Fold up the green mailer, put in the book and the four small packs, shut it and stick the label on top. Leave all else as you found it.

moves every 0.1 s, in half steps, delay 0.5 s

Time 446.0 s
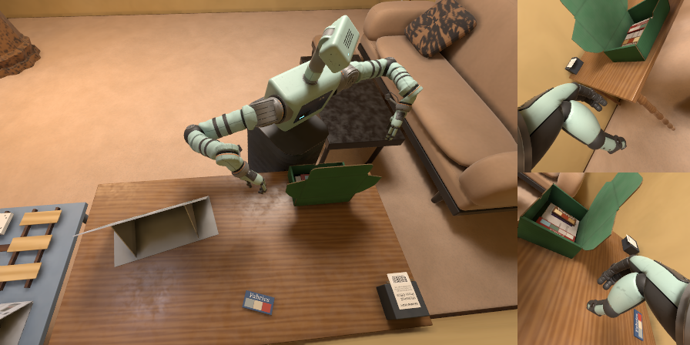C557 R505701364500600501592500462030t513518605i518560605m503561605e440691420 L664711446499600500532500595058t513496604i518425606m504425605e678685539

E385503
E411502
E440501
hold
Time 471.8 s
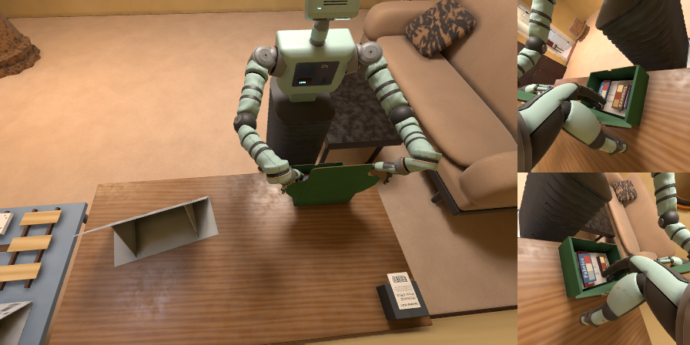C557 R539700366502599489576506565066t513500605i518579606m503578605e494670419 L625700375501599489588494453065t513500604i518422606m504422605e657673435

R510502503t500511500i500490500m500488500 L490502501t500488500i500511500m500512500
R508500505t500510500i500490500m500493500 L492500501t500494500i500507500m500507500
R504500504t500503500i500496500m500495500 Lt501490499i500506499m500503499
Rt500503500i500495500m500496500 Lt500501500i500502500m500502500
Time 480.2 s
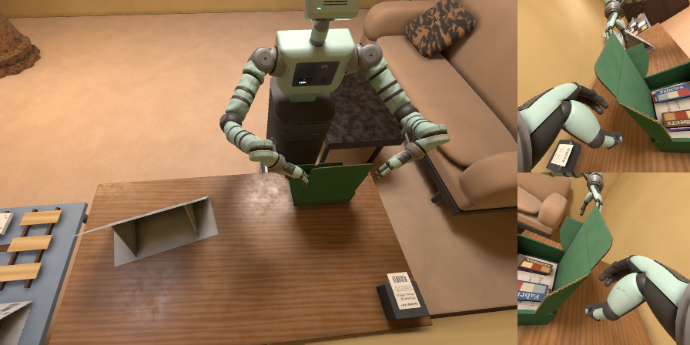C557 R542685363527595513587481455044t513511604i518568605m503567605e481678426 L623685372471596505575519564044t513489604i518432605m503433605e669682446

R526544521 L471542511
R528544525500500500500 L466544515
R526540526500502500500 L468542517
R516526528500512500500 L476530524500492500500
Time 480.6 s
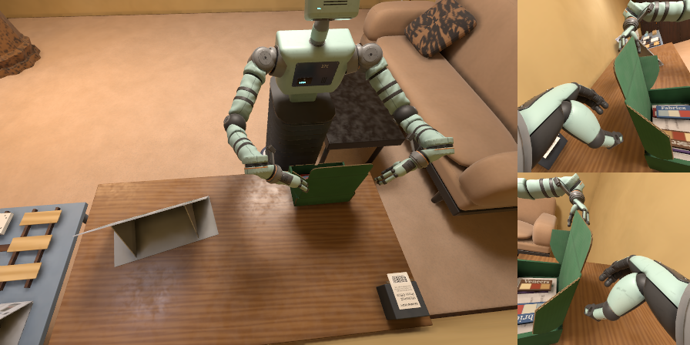C557 R544688360541587529581480445044t513511604i518568605m503567605e485678424 L622687369454587518565519574044t513489604i518432605m503433605e667682444

R509510529500522500500 L481514528500482500500
R508500527500528500500e479526528 L484504525500474500500
R510500519500532500500 L484502517500468502500
R515502513500536500500 L485502511500464502500
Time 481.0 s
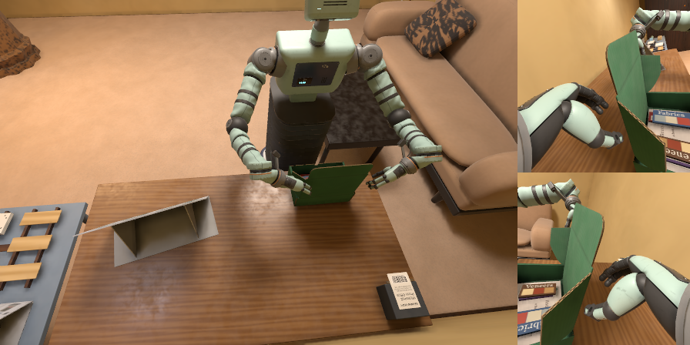C557 R551698364543585531579481442044t513511604i518568605m503567605e485686428 L615697371451585520563519576044t513489604i518432605m503433605e663690447

R517502516500534498500 L483504510500466500500
R508510527498520498500t503502500 L486510525498480500500t503498501
R500518540496506498500 L490516539496494502500
R498522546496502498500t504502500 L494520544494500503500t504497501e500530538
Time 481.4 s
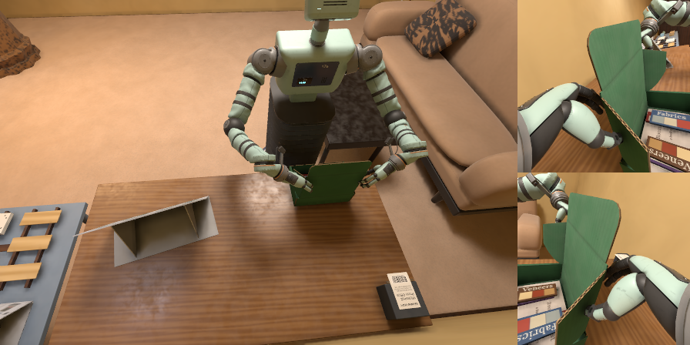C557 R553699369548585521565481427045t511510604i518568605m503567605e480692435 L611699375448585510547519586045t511490604i518432605m503433605e666696455

R496524544494500495500t504502501 L496526544494502503500
R494530540494498495500t504502501 L496530542494502503500t503498500
R494534538492496495500 L496532538492502503500i500501500
R497536536492496495500i500499500 L497536536492504503500i500502500
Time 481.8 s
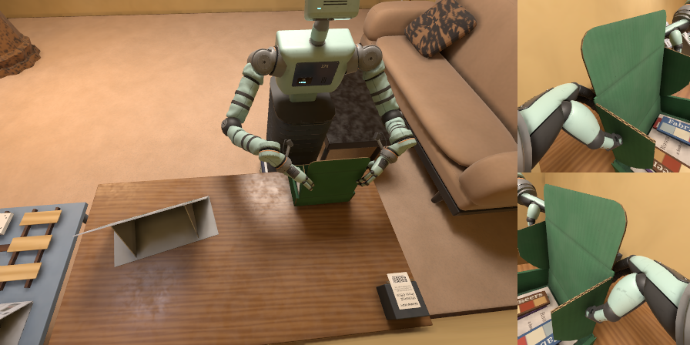C557 R555701374552585512552479417045t511510604i518568605m503567605e476697441 L609701380447585500532520592044t511490605i518432605m503433605e667702462

R495540532492496495500i500498500 L499540532492504503500t503500500
R495542528492496495500i500497501e504530541 L499544528492504503500i500503500
R494544524492498495500t501501500 L500546524492504503500t502500499
R494548518492498495500 L502548520492502503500
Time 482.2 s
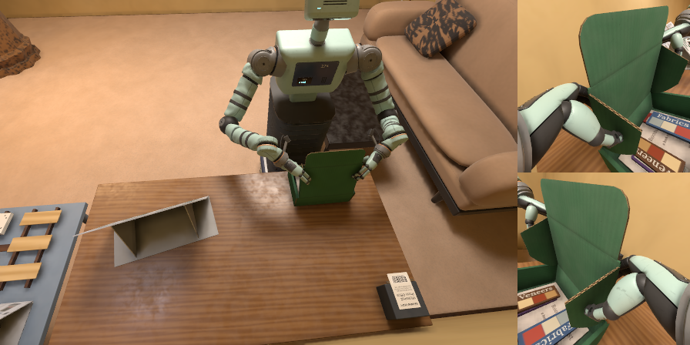C557 R554705381554584508552474419044t513511605i518569605m503567605e473704450 L608705387445583496532526591043t513488605i518431605m503433605e667709472

R495546514492496495500i499497500 L503546514494502503500t501499499i499503500e483518531
R497530508 L501530508496502502500
Lt500498500i500501500m500502500
Rt501502499i500500499m500498500 Li500499500m500503500
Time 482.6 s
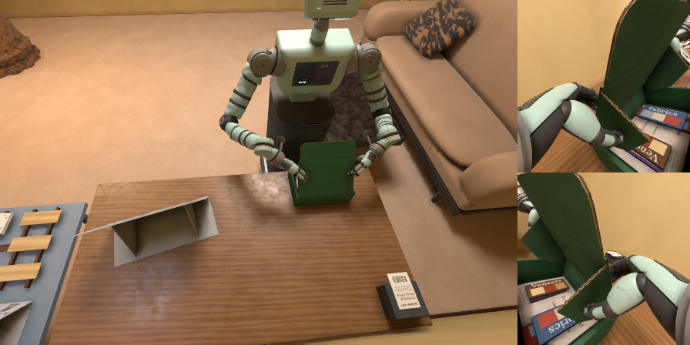C557 R553714388557582504553467422045t514511605i518569606m503568605e473711461 L608714394443581492534533588045t514489605i518431605m503432605e665715483

Rm500497500
Lt501497501
Ri500501500 Lt501496501i500499500m500503500
Rt501503500m499497501 Lm499504499
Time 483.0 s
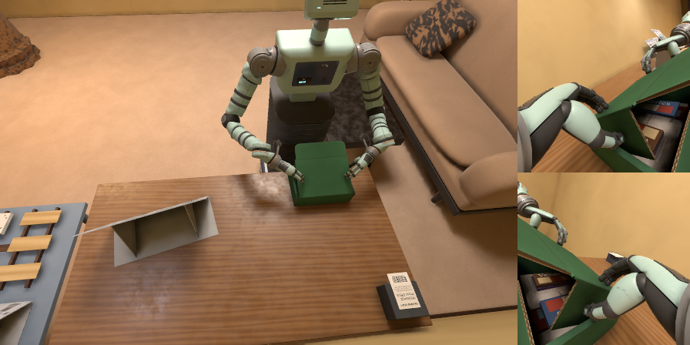C557 R552721390560580502553462425045t513510605i517566606m504569605e474713465 L608721396441580488535538586045t513490604i517434605m504431605e662718488

R492496499 L508498499
R472482493m499496500 L526484498t501496500
R461470490506502499500 L537470493500504496500
R461462492514508497500t499500500 L536462485499512490500t500500499
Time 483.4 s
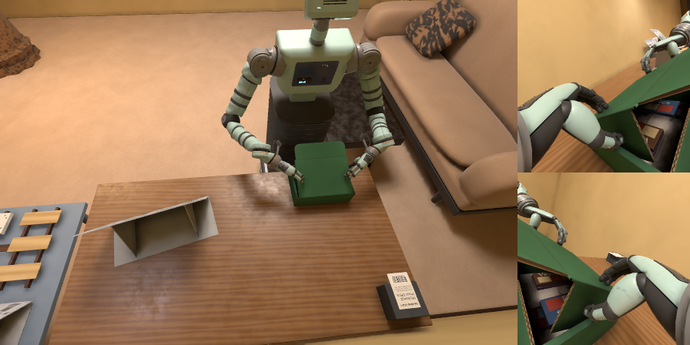C557 R552721390560580502553462425045t513510604i517566605m504569605e474713465 L608721396441580488535538586046t513491604i517433605m504431605e662718488

R468464497522512496500t499499500m500499500 L524464476499518484500t499502500m500500501
R478478504529514495500m500502500 L509480473498522480500t499502500m500498501
R485490509533514495500 L498492474498524478500
R487494511533514495500t500499500 L496494476498524476500
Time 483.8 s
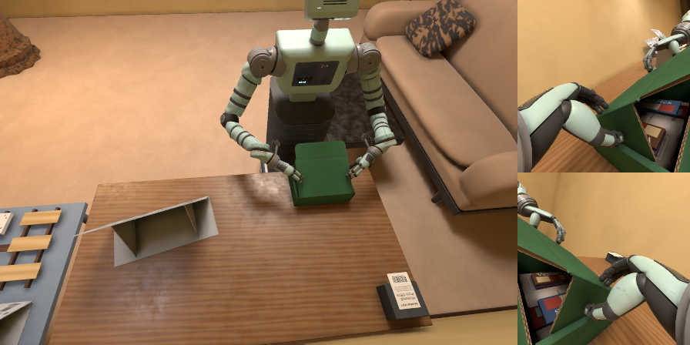C557 R548718389560580502553463424042t514512604i517567605m503567606e470710464 L612718396441580489535537586042t513487605i517433605m503433605e667715486

R487494511533516495500e484482495 L494494473496524476500
R487494511531516495500 L488496473496526478500
R487494511531514495500 L481498472494528479500
R487494511533514495500 L469502467492528481500
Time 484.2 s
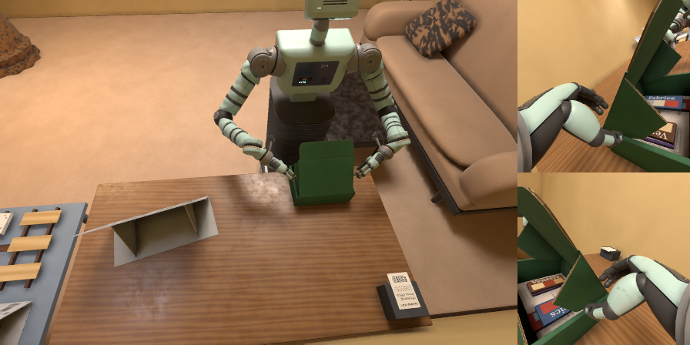C557 R541711389563576513543479412042t513512604i517567605m503567605e464704462 L616712390453588497555532578043t513489605i517432605m503433605e672706474

R487494509533516495500 L457506464492528483500e454478435
R487494509531516495500 L451508461491530485500
R487494511531514495500 L447508461491530487500
R489494513533514495500 L445508463489530489500
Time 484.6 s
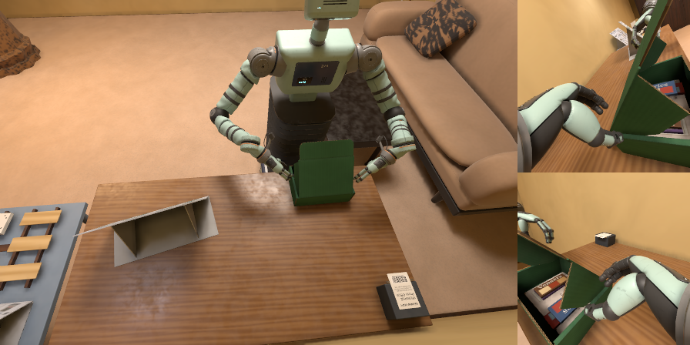C557 R539710391568570522533498406043t513511604i517567605m503567605e460700462 L615712384468595502572523566043t513489605i517432605m503433605e670698461

R489496513533516495500 L447518465489530489500
R489494511531516495500 L453534467489528489500
R489494511531514495500 L464552479491520491500
R493494511533514495500 L480572496497510494500
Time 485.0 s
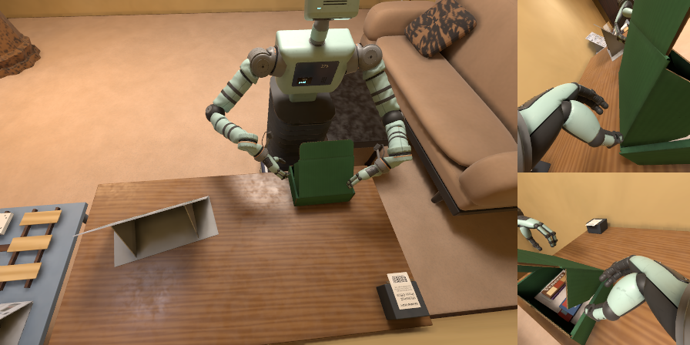C557 R536708393574561530522520405043t513511604i517567605m503567605e456695461 L605713375480598502587517546043t513489605i517432605m503433605e659693447

R497494512533514495500e493480491 L495574510498502498500
R499494512533516495500e495482491 L503556512
R503492512533516495500 L503534510
R503494512531514495500
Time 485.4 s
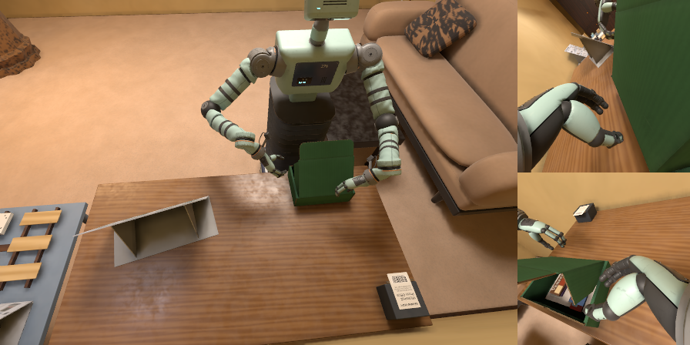C557 R534706395580549534512543411043t513511604i517567605m503567605e452690461 L594719367488599499596512524043t513489605i517432605m503433605e645689438

R503494512531514495500
R503494512533514495500
R503494512532514497500
R505494513530516497500 Lt501501500
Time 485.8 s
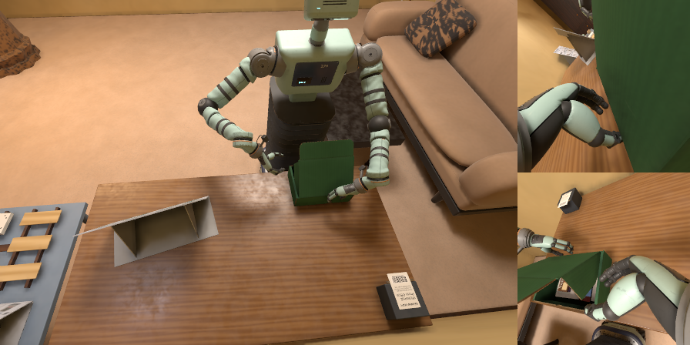C557 R533704398586537535504564423043t513511604i517567605m503567605e450686460 L593732368489599498597511521043t513489605i517432605m503433605e643693441

R505494513531516495500
R503492512531514495500
R503494512533514495500 L502502502
R505494514533516495500e498490496
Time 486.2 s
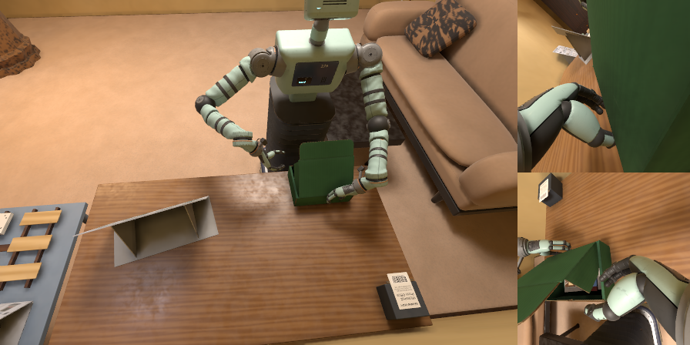C557 R533702400592523533499583444043t513511604i517567605m503567605e448681459 L593733369489599498597511521043t512489605i517432605m503433605e643693441

R505492514531516495500
R505492514531514495500 Lt501500499
R505494513533514495500
R505494513533514495500
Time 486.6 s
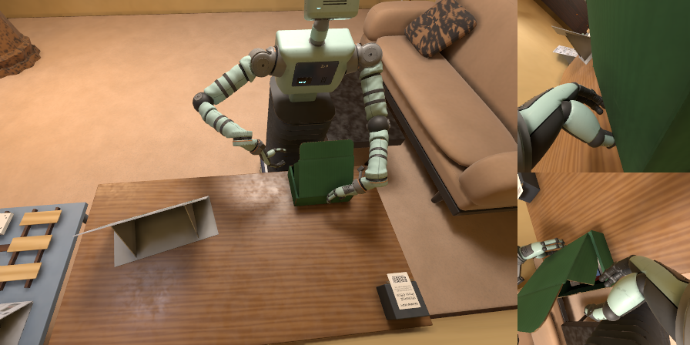C557 R534700402595514527497593463043t513511604i517567605m503567605e447678458 L593733369489599498597511521044t512489605i517432605m503433605e643693441

R503494512524512496500 Lt501501500
R503498508512506499500
hold
hold
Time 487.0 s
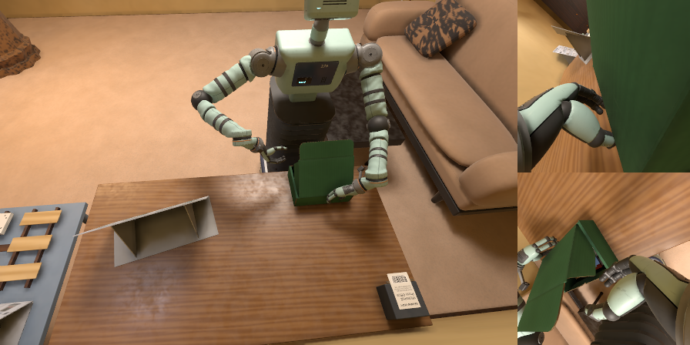C557 R535698405599503516498600491043t513511604i517567605m503567605e445675459 L593733369489599498597511521043t513488604i517432605m503433605e643693441

hold
Lt501501501
hold
R502500502 L504500504
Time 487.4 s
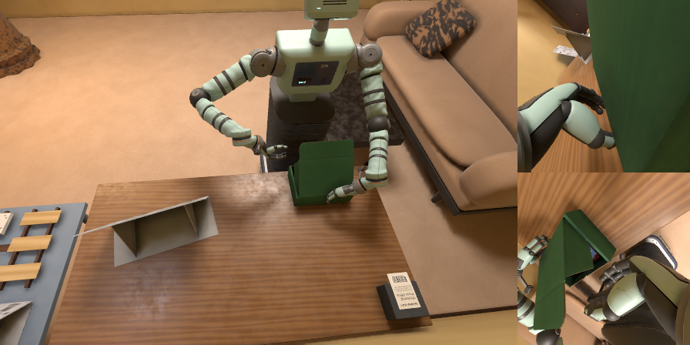C557 R535697406599500510499600503043t513511604i517567605m503567605e445674459 L593733369489599498597511521043t513489604i517432605m503433605e643693441

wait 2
R531482487508498501500t500502500i500498500m501498500
R561464474516498501500t500504500 Lt501500500
R566474484512498501500t501518498i500489499m500494499
R560492502t500501500i500499500m500499500
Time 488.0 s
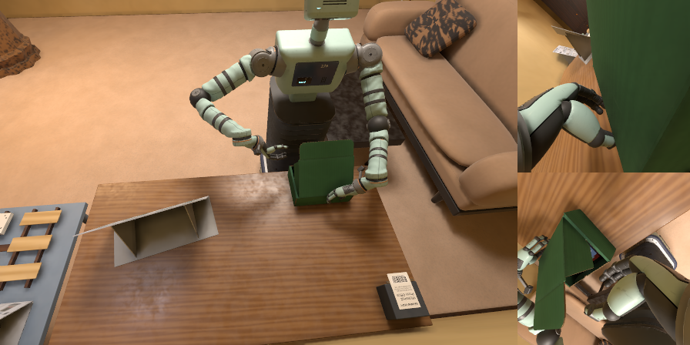C557 R535697406599500510499600503043t513511604i517567605m503567605e445674459 L593733369489599498597511521044t513490605i517432605m503433605e643693441

R555498509t501515497i500490498m500493498
R551498509t499494501i500503501m500500501e527514472 Lt500499500
R537500508488502499500
R524502504476502498500m500503501
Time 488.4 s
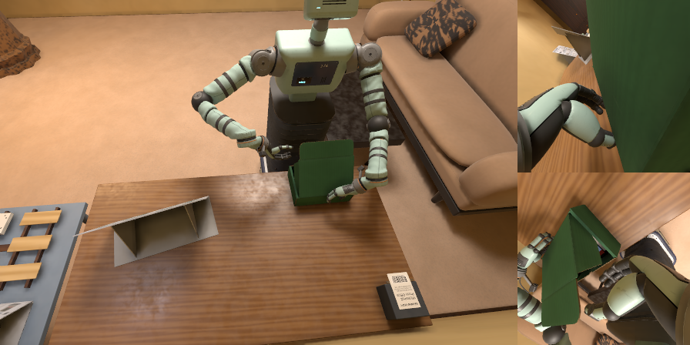C557 R544692402599500512499599510039t513514604i517566605m504566605e451673448 L593733369489599498597511521044t513490605i517432605m503433605e643693441

R512500505470500497500m500501500
R504500504468500497500
R500502502466500497500
R500504504464500495500
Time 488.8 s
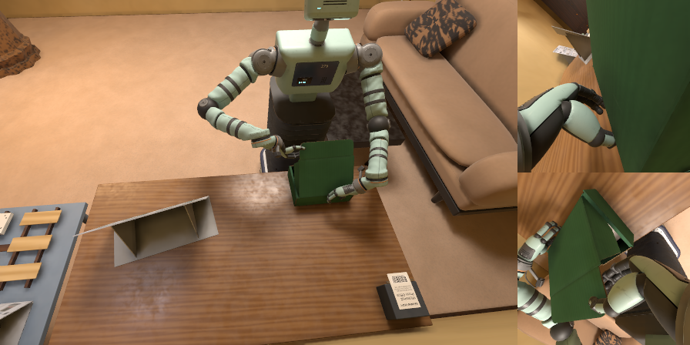C557 R556691403599500511499600508030t513519604i517562605m503562605e456677444 L593733369489599498597511521044t513489605i517432605m503433605e643694441

R501516512466500495500 Lt500500499
R498528522466500497500e494538540
R497538530466500497500
R497542534466500495500
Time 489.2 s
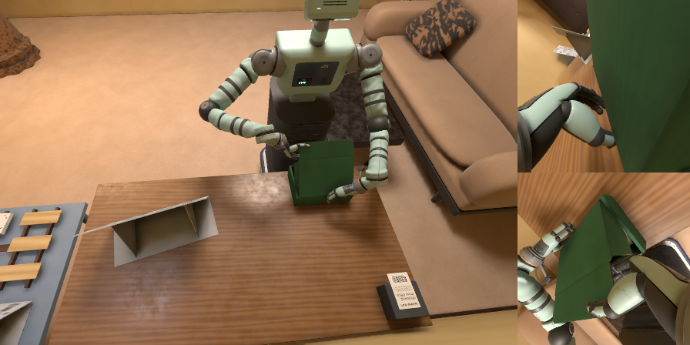C557 R557691403599500511501599487035t512516605i517563606m503563605e455679447 L593733369489599498597511521043t513489605i517432605m503433605e643694441

R497546536464500495500
R499546536464500495500 Lt500500501
R499548530466502497500
R498552524466502497500t499501500
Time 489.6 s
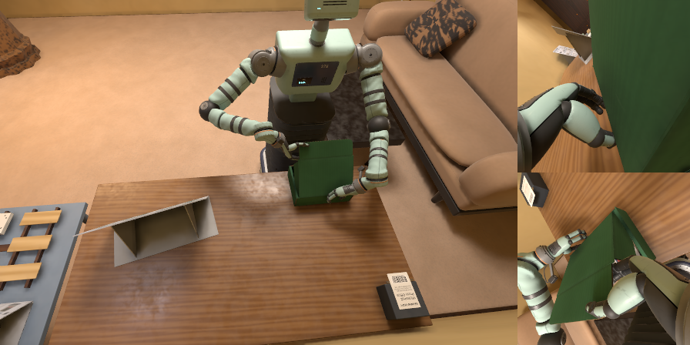C557 R557695406599500512504592461036t513515605i517563606m503563605e453688456 L593733369489599498597511521043t513489604i517432605m503433605e643693441

R498554522466500495500
R500554520466500495500
R501550516466500497500t498502499
R499540512466500497500
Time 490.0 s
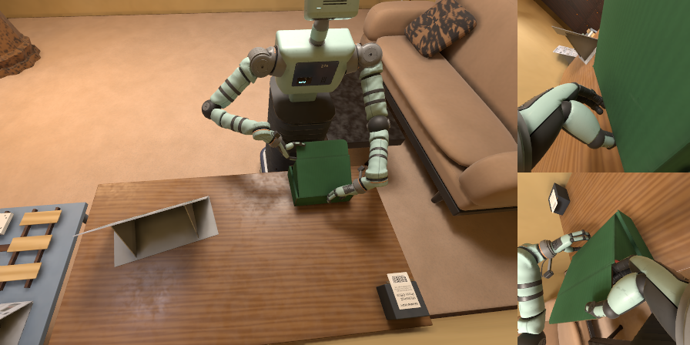C557 R556706414599500511507576435036t513515605i517563606m503563605e454698471 L593733369489599498597511521044t512489605i517432605m503433605e643693441

R500512504466500497500 Lt500500499
R501482494464500497500
R503468484464500497500e494490479
R504468480464500495500i501499500e498492476
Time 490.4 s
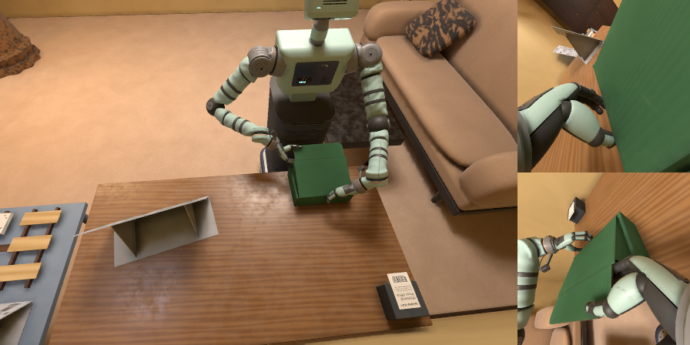C557 R556716417599499512510559420036t514515605i517563606m503563605e456705482 L593733369489599498597511521043t512489605i517432605m503433605e643693441

R504466474464500495500t495502500i502499499e508504481 Lt501500501
R505466472468500497500i502497499e519518492
R503476484490500501500t493499500m501504500e495486471
R502486498516500503500i502495500e479468466 Li501499500
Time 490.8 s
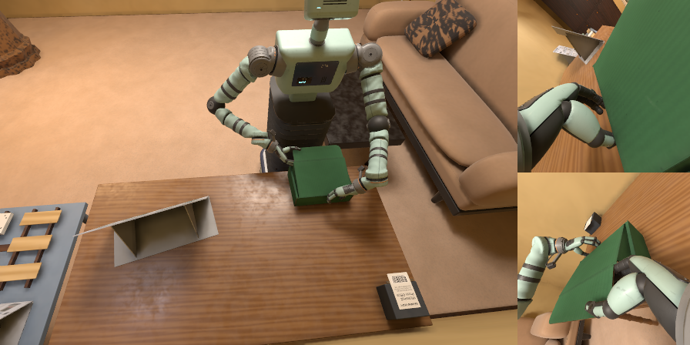C557 R556716417599500512511535407036t515515604i516564606m503563605e455703481 L593733369489599498597511521043t512489604i517432605m503433605e643693441

R502490502528500505500t492498500m501506500e497494492
R500492502530500505500i502495500m500506500e509514507
R500494504530500505500t493498500i502495500
R502494504530500505500m499505500 Li501498500
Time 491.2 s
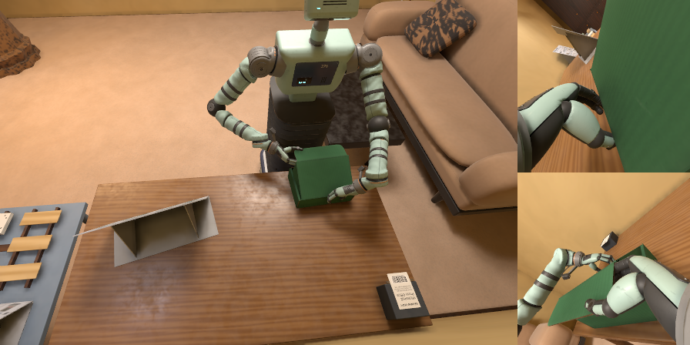C557 R556709411599499511512516402032t516518604i517566605m503559605e455703477 L593733369489599498597511522044t512490605i517433605m503433605e643694441

R500494502532500505500i501496500
R498494502532498505500 Li501499500
R484494502528498505500m500499500
R462494500526500504500t498500500i500498500m500497500
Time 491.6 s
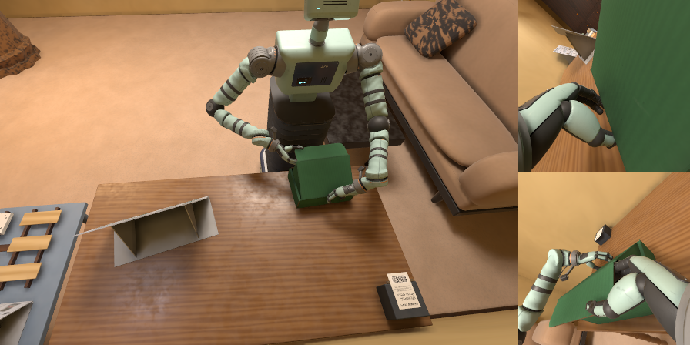C557 R556707411599499511511538408035t513516604i518564605m504563605e456704477 L593733369489599498597511522043t513489605i517433605m503433605e643694441

R434496496522500502500t499500500i499499500e452436502
R420498493514500501500t501501500m500498500
R448500495508500501500t502501500i499501500 Li500501500
R484502499t503501500i500502500m500499500
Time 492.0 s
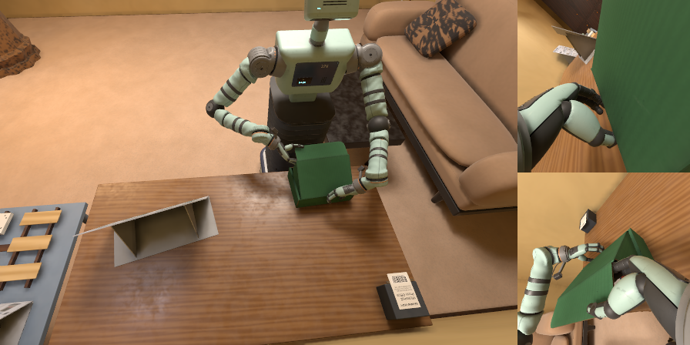C557 R555705411599500511509562422037t509514605i519561605m503567605e453700473 L593733369489599498597511522044t513489605i518432605m503433605e643694441

Rt503501500 Li499501500
Ri500502500
R502500504496498502500t502498500i500504500m500502500
R499492506487492507500t501492500i500509500m500508500
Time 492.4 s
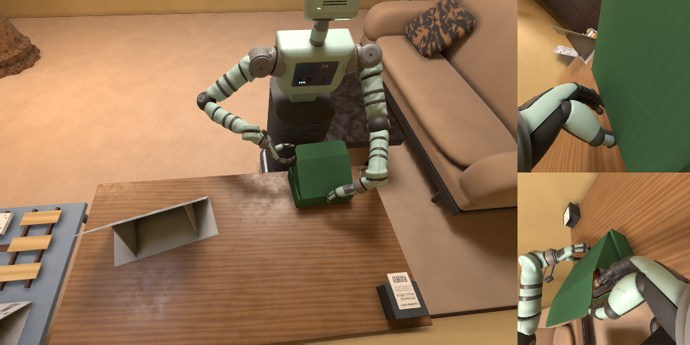C557 R542704410599500511508571430035t509515605i518561605m503564605e445688476 L593733369489599498597511522044t513489605i518432605m503433605e643694441

R497486508477486514500t500487500i500513500m500513500
R499482508470484515500t500483500i500516500m500517500
R499482508470484515500t500482499i499515500m500518500
R499484508472484516500t500486498i500511499m500514500
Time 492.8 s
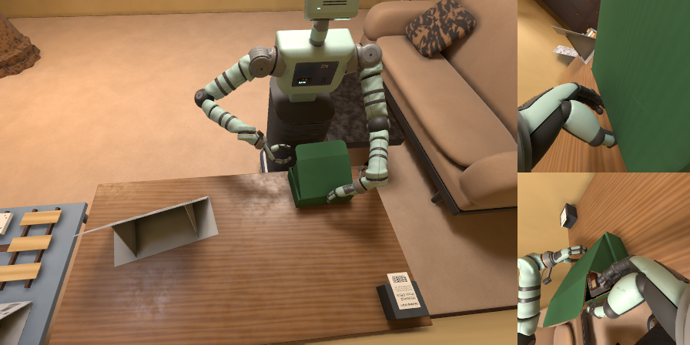C557 R541704410599500512508571430036t512515605i518563605m503564605e445688476 L593733369489599498597511522043t513489605i518433605m503433605e643694441

R499482508472484516500i500508499
R499482508470484515500
R499482510470484515500
R499482510472482516500
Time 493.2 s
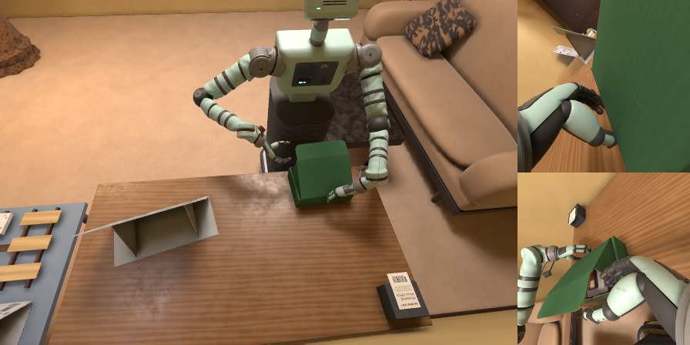C557 R540701411597512520509558419065t512501605i518579606m503579605e443685474 L593733369489599498597511522043t513489605i517433605m503433605e643694441

R499484510472482516500
R499484510472484516500
R499482510472484516500
R499482510470484515500e499488492
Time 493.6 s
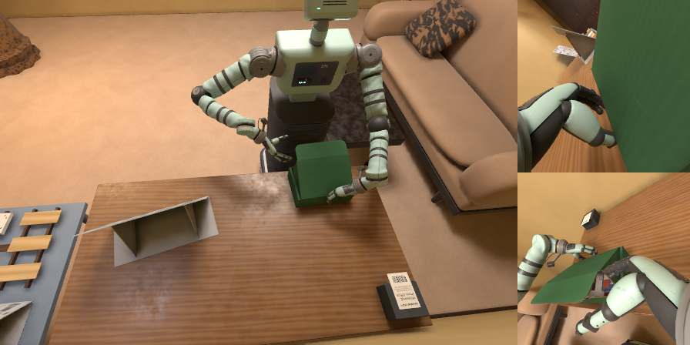C557 R539698413592529527514541410080t512490603i518588604m503589605e442681473 L593733369489599498597511522043t513489605i517433605m503433605e643694441

R503482510472484516500
R509486511474484518500
R517490510476486522500
R531494509479488526500
